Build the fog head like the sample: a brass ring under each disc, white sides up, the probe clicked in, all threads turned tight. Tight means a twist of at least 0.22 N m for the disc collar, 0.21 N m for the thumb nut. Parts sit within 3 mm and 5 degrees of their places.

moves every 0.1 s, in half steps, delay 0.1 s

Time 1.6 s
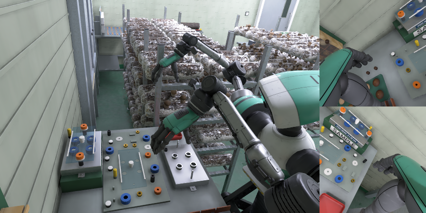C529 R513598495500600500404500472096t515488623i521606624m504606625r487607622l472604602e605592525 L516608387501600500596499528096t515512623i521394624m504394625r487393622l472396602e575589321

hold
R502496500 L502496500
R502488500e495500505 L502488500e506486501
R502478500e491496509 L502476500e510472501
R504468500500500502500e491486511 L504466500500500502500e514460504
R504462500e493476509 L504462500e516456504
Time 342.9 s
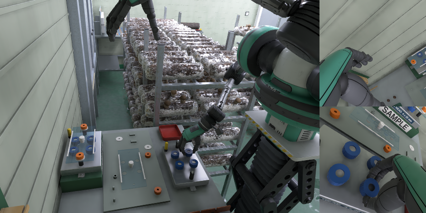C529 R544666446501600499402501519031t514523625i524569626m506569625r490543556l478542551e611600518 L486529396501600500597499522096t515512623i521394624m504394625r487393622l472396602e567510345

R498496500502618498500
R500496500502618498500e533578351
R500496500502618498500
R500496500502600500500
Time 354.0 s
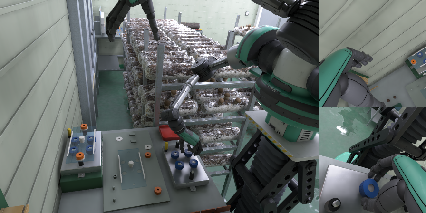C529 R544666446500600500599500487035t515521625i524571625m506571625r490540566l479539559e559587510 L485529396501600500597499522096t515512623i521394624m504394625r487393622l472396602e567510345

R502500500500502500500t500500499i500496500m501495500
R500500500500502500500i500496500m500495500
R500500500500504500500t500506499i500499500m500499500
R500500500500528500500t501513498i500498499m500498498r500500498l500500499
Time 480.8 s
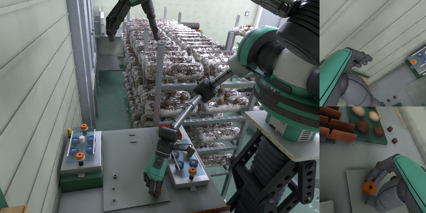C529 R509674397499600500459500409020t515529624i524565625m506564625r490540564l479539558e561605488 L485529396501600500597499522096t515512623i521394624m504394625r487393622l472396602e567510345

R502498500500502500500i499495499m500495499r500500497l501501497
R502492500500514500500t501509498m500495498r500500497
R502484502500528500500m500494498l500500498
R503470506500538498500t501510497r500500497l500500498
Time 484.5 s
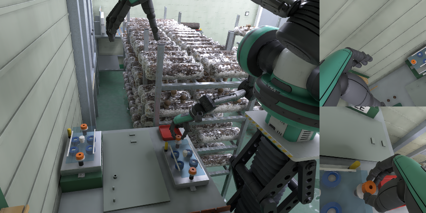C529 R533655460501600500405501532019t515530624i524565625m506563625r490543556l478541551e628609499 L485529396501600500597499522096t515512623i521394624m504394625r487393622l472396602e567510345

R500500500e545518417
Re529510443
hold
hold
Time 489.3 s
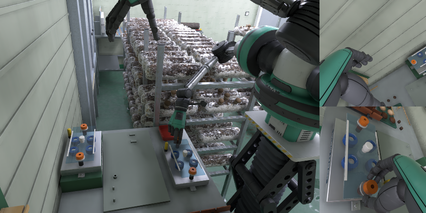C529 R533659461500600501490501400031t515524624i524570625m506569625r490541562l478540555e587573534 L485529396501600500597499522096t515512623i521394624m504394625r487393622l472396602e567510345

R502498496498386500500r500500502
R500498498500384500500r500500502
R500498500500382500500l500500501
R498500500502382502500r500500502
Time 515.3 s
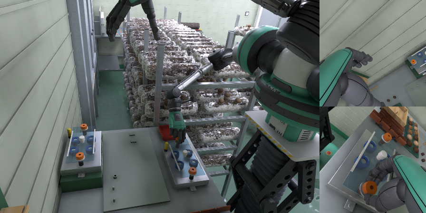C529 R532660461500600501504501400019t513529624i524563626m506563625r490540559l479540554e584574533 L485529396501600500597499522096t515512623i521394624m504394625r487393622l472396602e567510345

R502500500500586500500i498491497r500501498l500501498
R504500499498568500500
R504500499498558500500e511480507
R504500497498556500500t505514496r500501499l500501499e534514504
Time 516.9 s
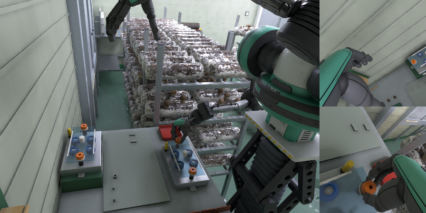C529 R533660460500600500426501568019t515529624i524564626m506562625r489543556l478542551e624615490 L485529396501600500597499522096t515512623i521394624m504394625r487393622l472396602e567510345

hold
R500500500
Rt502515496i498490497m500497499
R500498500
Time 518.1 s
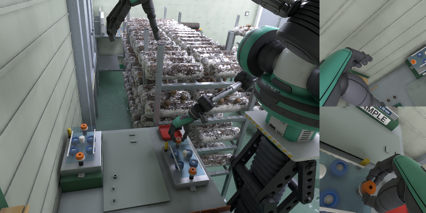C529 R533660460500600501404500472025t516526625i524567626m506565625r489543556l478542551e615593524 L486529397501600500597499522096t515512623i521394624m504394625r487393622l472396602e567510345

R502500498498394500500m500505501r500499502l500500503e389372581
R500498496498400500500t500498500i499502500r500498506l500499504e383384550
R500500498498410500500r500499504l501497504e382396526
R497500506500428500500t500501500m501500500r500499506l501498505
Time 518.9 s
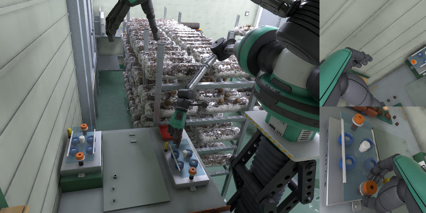C529 R532660461500600502487502401031t515524625i523570626m507570626r490540565l479539559e585568535 L486529396501600500597499522096t515512623i521394624m504394625r487393622l472396602e567510345

R502498496498396500500
R500498496498388500500
R500498498500384502500
R500500500502382502500
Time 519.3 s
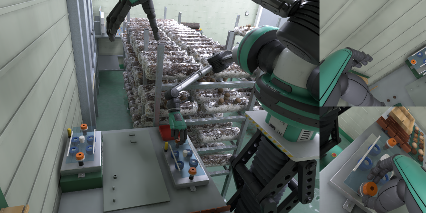C529 R533660460499600500553500415031t515524625i523570626m507570626r490540566l479539560e579584526 L485529396501600500597499522096t515512623i521394624m504394625r487393622l472396602e567510345

R500500500502382500500e431538439
R500500500502384500500
R500498500502400500500
R500498500504442500500
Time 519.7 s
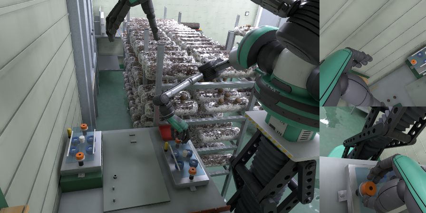C529 R533659460500600499599500484031t515524625i523570626m507570626r490540566l479539560e567591514 L485529396501600500597499522096t515512623i521394624m504394625r487393622l472396602e567510345

R500500502
hold
hold
hold
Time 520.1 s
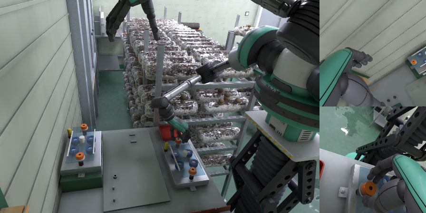C529 R533659460500600500599500487031t515524625i523570626m507570626r490540566l479539560e566591513 L486529396501600500597499522096t515512623i521394624m504394625r487393622l472396602e567510345

R500500500500502500500t500502500i500497500m500498500
Rt500506500i500494500m500494500
R500500500500502500500i500494500
R500500500500504500500t500501500i500493500m500494500
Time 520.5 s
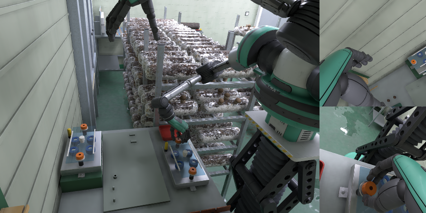C529 R533659460500600500599500486023t515526625i523565626m507565626r490540566l479539560e566591513 L485529396501600500597499522096t515512623i521394624m504394625r487393622l472396602e567510345

Rt500503499i500498499m500499499
R500500500500510500500t500509498i500497499m500497499r500500499l500500499
R500500498500548500500t501515496i499495498m499496498r500500497l500500497
R502500498500588500500t501516496i499493498m499494498l501500497
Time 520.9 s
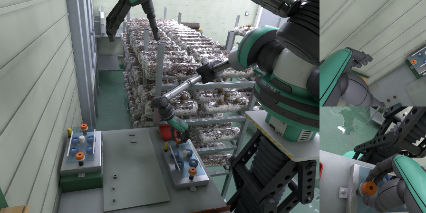C529 R532660460500600501593501463021t515528624i524563625m506563625r490540564l479539558e568591515 L485529396501600500597499522096t515512623i521394624m504394625r487393622l472396602e567510345

R502500500498610500500r500500497
R502500500498616500500t502516496i499493498m500494498r500500497l501501497
R502500498498616498500
R502498498500616498500i499493498r500500497l500500498e549426559
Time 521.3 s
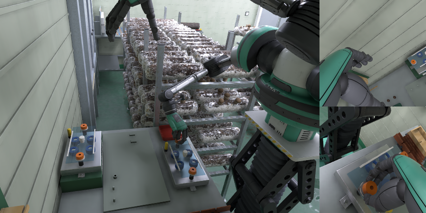C529 R532660460500600501537501407020t513528624i524563625m506563625r490540561l479540555e580583527 L486529396501600500597499522096t515512623i521394624m504394625r487393622l472396602e567510345

R502500498500610500500t504515496r500501497l500500498
R502500500500604500500
R502500500498590500500t505515496m500493497r500501497l500501498
R502500500498572500500
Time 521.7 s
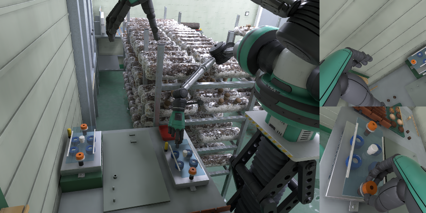C529 R532660461500600501475501403019t514529624i524563625m506563625r490541558l479540553e585567535 L485529396501600500597499522096t515512623i521394624m504394625r487393622l472396602e567510345

R504500499498560500500e507472509
R504500497498554500500i498492498r500501499l500501499e526504505
R505498495498562500500e566548500
R504498497500576500500e602584491
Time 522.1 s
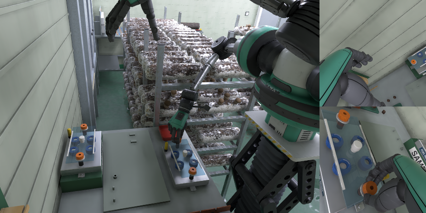C529 R532660460501600500432500427020t513528624i524562625m506563625r490542556l478541551e590567536 L485529397501600500597499522096t515512623i521394624m504394625r487393622l472396602e567510345

R502498502502590500500t506516496i499494498m500494498r500501499e610600473
R500498502502600500500e614618446
R500496500502608500500
R500496500500612500500e602636380
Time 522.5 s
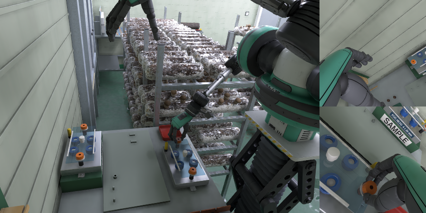C529 R533660461501600500401501490020t516529624i524564626m506564625r490543556l478542551e613590526 L486529396501600500597499522096t515512623i521394624m504394625r487393622l472396602e567510345

R500496500500616500500i498491497m500493497
R498496500502618500500e537608349
R498496500502612498500
R500494498502574500500
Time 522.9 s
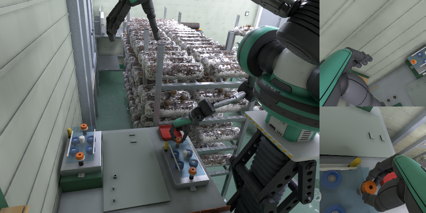C529 R533660461501600499418501557020t517528625i524563625m506563625r490543556l478542551e623612497 L486529396501600500597499522096t515512623i521394624m504394625r487393622l472396602e567510345

R500494498502532500500
hold
hold
R502500500
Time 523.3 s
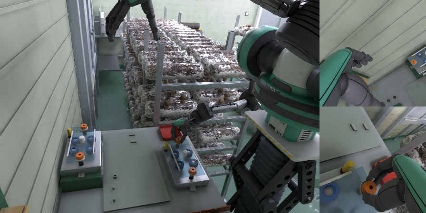C529 R533660460500600500427501568020t517529625i524563626m506563625r490543556l478542551e623615491 L485529396501600500597499522096t515512623i521394624m504394625r487393622l472396602e567510345

hold
hold
R500498500t501515496m500494498
Rt501513496i499492497m500495498
R500498500500468500500t500506498i499496499m500498499
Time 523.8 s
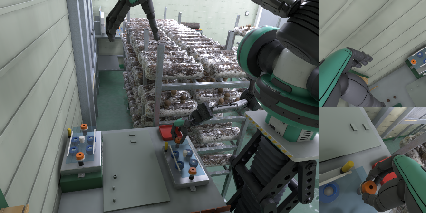C529 R533660460500600500426500568020t517529625i524563625m506563625r490543556l478542551e623615491 L485529396501600500597499522096t515512623i521394624m504394625r487393622l472396602e567510345

R498496500500422500500t501500500i500501500m500501500
R498496500500392502500t500499500e484418643
R500498498500384502500t500499500i500502500m500502500
R502500498500384500500t499498500i500503500m500502500
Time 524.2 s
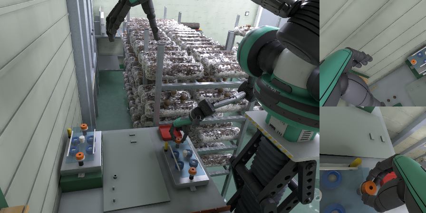C529 R533660460500600500402500519023t518526625i524565626m506564625r490543556l478542551e620600516 L486529396501600500597499522096t515512623i521394624m504394625r487393622l472396602e567510345

R502500498498386500500t499497500i500504500m500504500
R502500498498392500500t499497500i500505500m500505500r500500503l500499501e390364591
R502500496498400500500t498498500i500503500m500504500r500499504l501498505e386380556
R500498496498408500500i500501500m500502500r500498507l500499504e382394527
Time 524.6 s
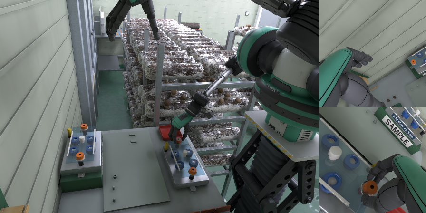C529 R533660460501600501423501436032t516524625i524570626m506570625r490542558l478540553e599575535 L485529396501600500597499522096t515512623i521394624m504394625r487393622l472396602e567510345

R498498500498424500500t499500500r500499504l500499503
R495498507500438502500r499500504l500500502
R497500508500444502500r500500502
R500500502500440500500r500500502l501500502
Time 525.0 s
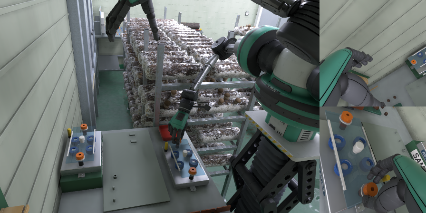C529 R532660460500600501458501409032t516523625i524570626m506570625r490541563l478540556e585564536 L485529396501600500597499522096t515512623i521394624m504394625r487393622l472396602e567510345

R502500498500424500500r500500502
R502498498498404500500r500500502l500500502
R500498498498390500500r500499501
R498498498500386502500r500499501
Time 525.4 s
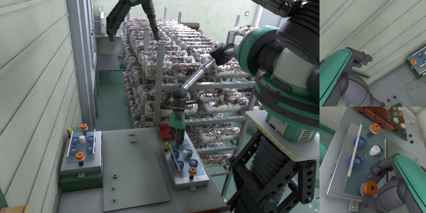C529 R533660461500600500515500401032t516523625i524570626m506570625r490541566l478540558e583579530 L486529396501600500597499522096t515512623i521394624m504394625r487393622l472396602e567510345

R498500498500384502500
R500500500502382500500l501499501
R500500500502382500500e431532439
R500500502504386502500
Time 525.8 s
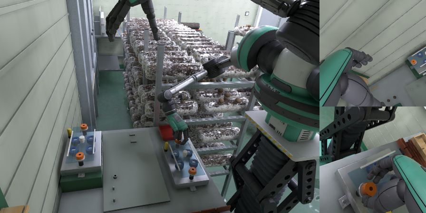C529 R533660460500600499589500454032t516523625i524570626m506570625r490540566l479539560e571589518 L485529396501600500597499522096t515512623i521394624m504394625r487393622l472396602e567510345

R500498502504420500500
hold
R500500502502494500500
R500502502
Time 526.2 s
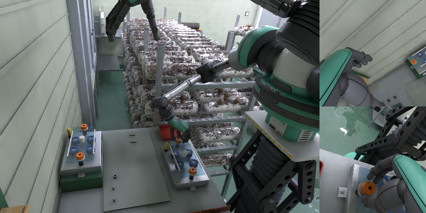C529 R533659460500600500599500487032t516523625i524570626m506570625r490540566l479539560e566591513 L485529396501600500597499522096t515512623i521394624m504394625r487393622l472396602e567510345

hold
Rt499503500i500498500m500499500
Rt499506500i500494500m500493500
Rt500506500m500490500
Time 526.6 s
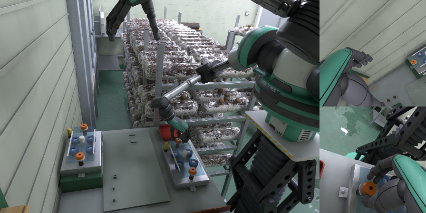C529 R533660460500600500599500487030t515525625i524569626m506570625r490540566l479539560e566591513 L486529396501600500597499522096t515512623i521394624m504394625r487393622l472396602e567510345

R500500500500502500500t500501500i500494500m500495500
R502500500500504500500t500502499m500498500
Rt500508498i499497499m500499499r500500499l500500499
R500500500500506500500t501514496i499496498m500497498r500500497l500500498
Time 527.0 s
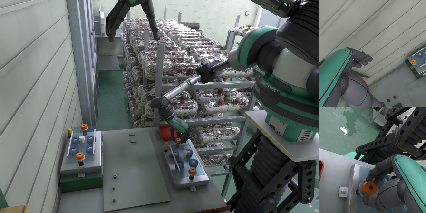C529 R533660460500600500599500485022t515526625i524563626m506563625r490540566l479539560e566591513 L485529396501600500597499522096t515512623i521394624m504394625r487393622l472396602e567510345

R500500500500540500500t501512498i499498499l501500497
R502500498500582500500t502511498i500497499r500500497
R504500500500608500500t502512497i499495499m500497499r500500497l501501497
R504500500498616500500t502513497m500496499r500500497
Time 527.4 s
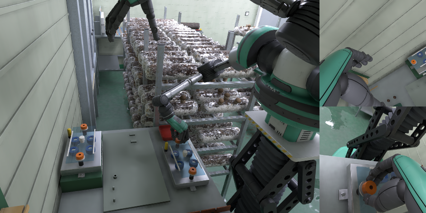C529 R532660460499600501586501450020t514528625i524564625m506563624r490540563l479539557e572588520 L485529396501600500597499522096t515512623i521394624m504394625r487393622l472396602e567510345

R504500500498616498500t502515496i499494498r500500497l500500498
R502500498498616498500t503515496m500495498r500500497l500500498
R502500498498612498500t504515496l500500498
R502500500500606500500t505515496r500501497l500501498
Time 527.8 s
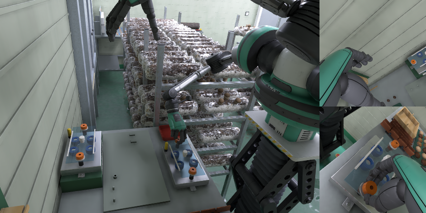C529 R532660461500600501512501401020t513528624i524563625m506563625r490540559l479540553e583576532 L485529396501600500597499522096t515512623i521394624m504394625r487393622l472396602e567510345

R502500500500592500500l500501498
R504500499498574500500
R504500499498560500500
R504500497498556500500i499493498r499501499l500501499e513490506
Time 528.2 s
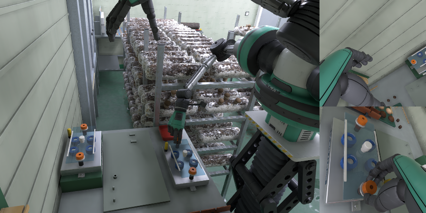C529 R532660461500600501462501408019t514529624i524564625m506563625r490541557l479540552e585564536 L485529396501600500597499522096t515512623i521394624m504394625r487393622l472396602e567510345

R505498495498558500500e546528504
R505498495500570500500
R502498498500582500500t505515496r500502499e616602478
R500496500500592500500
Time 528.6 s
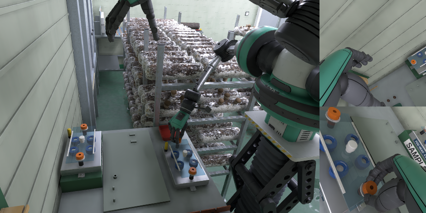C529 R532660461501600500425501434019t513529624i524563625m506563624r490541556l478541551e599575535 L485529397501600500597499522096t515512623i521394624m504394625r487393622l472396602e567510345

R500496500500600502500e632636414
R500496500502608502500
R498496500502612500500
R498496500500616498500e552608345
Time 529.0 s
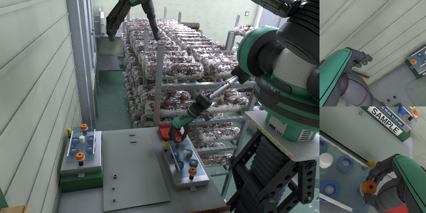C529 R533660461501600500400501509020t515529624i524564625m506563625r490543556l478541551e623602513 L486529396501600500597499522096t515512623i521394624m504394625r487393622l472396602e567510345

R498496500500618500500
R498494500502596500500
R498494498502552500500
R498494500502518500500
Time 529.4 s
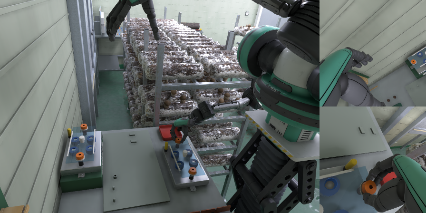C529 R533660460501600499424501565020t516529624i524564625m506563625r490543556l478541551e626615488 L486529396501600500597499522096t515512623i521394624m504394625r487393622l472396602e567510345

hold
hold
R500500500500500500500
hold
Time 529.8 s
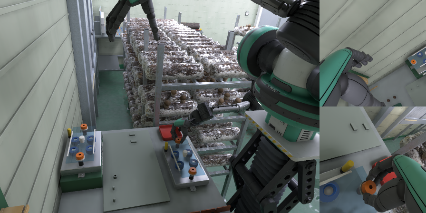C529 R533660460500600500426500568019t516529624i524564625m506563624r490543556l478541551e625615487 L486529396501600500597499522096t515512623i521394624m504394625r487393622l472396602e567510345

hold
R500498500
R500498500500486500500t502509498i499495499m500497499
R498496500500444502500t500502500i500499500m500499500
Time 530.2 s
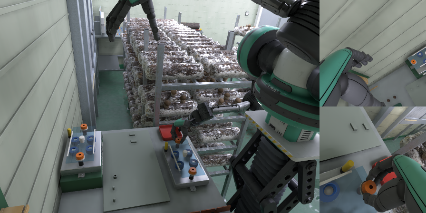C529 R533660460501600500424501565020t516529624i524564625m506562624r490543556l478541551e626615488 L485529396501600500597499522096t515512623i521394624m504394625r487393622l472396602e567510345

R496496500500406502500t500499500i500501500m500501500e496440628
R498496500500386502500t500499500i500502500m500502500
R500498498500384500500t500499500i500502500m500503500
R500500496500384500500t499498500i500503500m500503500
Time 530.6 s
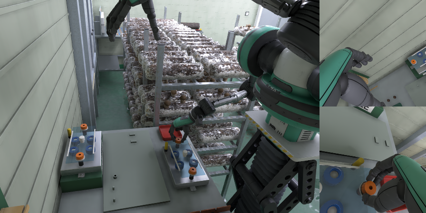C529 R533660461500600501400500507024t516527625i524566625m506564625r490543556l478541551e621599516 L486529396501600500597499522096t515512623i521394624m504394625r487393622l472396602e567510345

R500502498498386500500t499497500i500503500m500503500e399376614
R502500498498396500500e400388578
R502500498498406500500e395402549
R500500498498416500500m500501500r500499502l501498502e390410528
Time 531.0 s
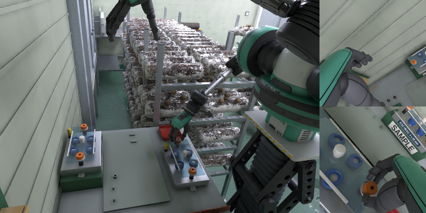C529 R533660460501600501424501435030t516524625i524569625m506568625r490543556l478541551e601576534 L485529396501600500597499522096t515512623i521394624m504394625r487393622l472396602e567510345

R498502504500426500500r500498506l500498505
R497500508500432500500m500501501r500499505l500499504
R499500506500428500500r500499503l500499502
R502500500500412500500m500501500r500500502l500500503
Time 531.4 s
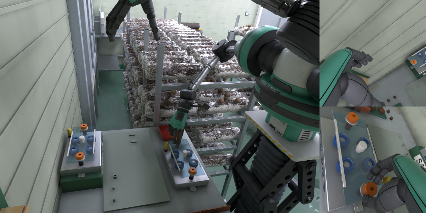C529 R532660461500600501468501405031t515524625i524569626m506569625r490541561l478540555e587569535 L485529396501600500597499522096t515512623i521394624m504394625r487393622l472396602e567510345

R502498498498396502500r500500502
R500498496498386500500i500501500r500500502l500500503
R500500498500382500500r500500502l501500502
R500500498502382500500r500500502
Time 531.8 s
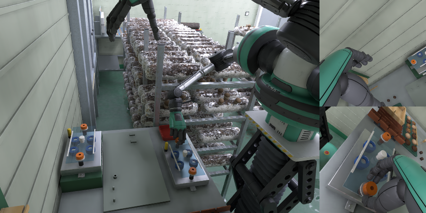C529 R533660460499600500540500409031t515524625i524570626m506570625r490541563l478539558e581585526 L486529396501600500597499522096t515512623i521394624m504394625r487393622l472396602e567510345

R500500500502382500500r500500502l501500501
R500498500502384500500e433526441
R500498500502394500500r500499501
R500498502502434500500r500499501
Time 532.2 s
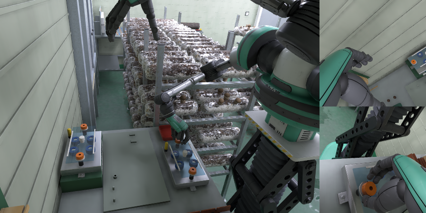C529 R533660460499600499595500468031t515524625i524570626m506570625r490541565l479539559e568591515 L485529396501600500597499522096t515512623i521394624m504394625r487393622l472396602e567510345

R500500502504474500500
hold
hold
R500500500500502500500t500505500i500496500m500497500
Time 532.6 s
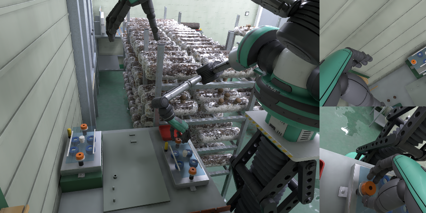C529 R533660460499600500599501488031t515524625i524570626m506570625r490540566l479539559e566592513 L486529396501600500597499522096t515512623i521394624m504394625r487393622l472396602e567510345

R500502500t500506500i500494500m500495500
R500502500500504500500t500506500
Rt500501499i500494500m500495500
Ri500497500m500495500
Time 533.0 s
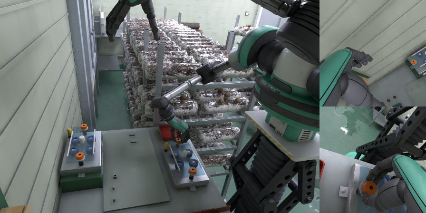C529 R532660460499600500599501485023t515527625i524565626m506565625r490540566l479539559e567592513 L485529396501600500597499522096t515512623i521394624m504394625r487393622l472396602e567510345

R502500500500510500500t500503499i499498499m499500500
R500500500500548500500t500510498i499497499m500499499r500500499
R500500500500590500500t501515496i499495498m500497498r500500497l500500498
R502500500498612498500t502517496i499493498m500494498
